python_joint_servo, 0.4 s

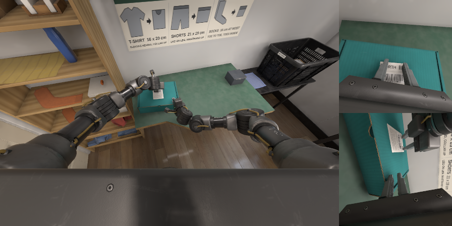R joints 51 18 -105 88 37 -52 -28, 622 -29 91, 88 26 -40, 38 11 92, 11. L joints 56 8 -62 55 -29 -53 85, 751 92 91, 65 0 -76, 1 -100 0, 38. Torso joints 830. Base. Head 0 57. Camera 119 0 712, 54 0 -84, 0 -100 0
right.servo_j([0.897, 0.317, -1.825, 1.531, 0.641, -0.913, -0.481])
right.gripper.move(0.011)
left.servo_j([0.971, 0.133, -1.079, 0.968, -0.507, -0.921, 1.483])
left.gripper.move(0.038)
torso.move(0.830)
base.move(0.000, 0.000, 0.000)
head.move(0.000, 1.002)

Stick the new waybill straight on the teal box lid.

right.servo_j([0.908, 0.330, -1.818, 1.571, 0.631, -0.944, -0.492])
right.gripper.move(0.014)
left.servo_j([0.985, 0.158, -1.063, 1.042, -0.585, -0.966, 1.546])
left.gripper.move(0.042)
torso.move(0.828)
